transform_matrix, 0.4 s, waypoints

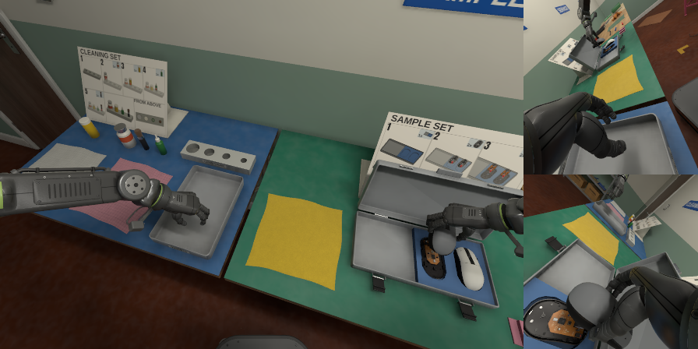R 406 -488 118, 5 -3 -100, 46 89 0, 53, tips 13 -1 105, 20 64 106, 5 64 104, -9 36 47, -18 35 43. L 432 187 128, -1 0 -100, -17 99 0, 35, tips 13 -15 105, 20 -63 105, 5 -64 106, -8 -34 56, -18 -33 50. Base. Head 0 52. Camera 128 -1 728, 61 0 -79, 0 -100 0
right matrix: -0.885 0.463 0.049 0.406 0.462 0.886 -0.026 -0.488 -0.055 -0.001 -0.998 0.118; gripper: 0.053; thumb: 0.013 -0.001 0.105; index: 0.020 0.064 0.106; middle: 0.005 0.064 0.104; ring: -0.009 0.036 0.047; little: -0.018 0.035 0.043
left matrix: -0.985 -0.170 -0.006 0.432 -0.170 0.986 -0.001 0.187 0.006 0.000 -1.000 0.128; gripper: 0.035; thumb: 0.013 -0.015 0.105; index: 0.020 -0.063 0.105; middle: 0.005 -0.064 0.106; ring: -0.008 -0.034 0.056; little: -0.018 -0.033 0.050
base: 0.000 0.000 0.000
head: 0.000 0.909

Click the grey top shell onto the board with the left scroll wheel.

right matrix: -0.945 0.322 0.058 0.376 0.321 0.947 -0.028 -0.492 -0.064 -0.008 -0.998 0.085; gripper: 0.038; thumb: 0.015 0.013 0.106; index: 0.019 0.054 0.104; middle: 0.005 0.060 0.104; ring: -0.009 0.035 0.047; little: -0.018 0.035 0.042
left matrix: -0.986 -0.170 -0.006 0.432 -0.170 0.986 -0.002 0.187 0.006 -0.001 -1.000 0.128; thumb: 0.013 -0.016 0.105; ring: -0.009 -0.034 0.056; little: -0.018 -0.032 0.050
head: -0.002 0.909
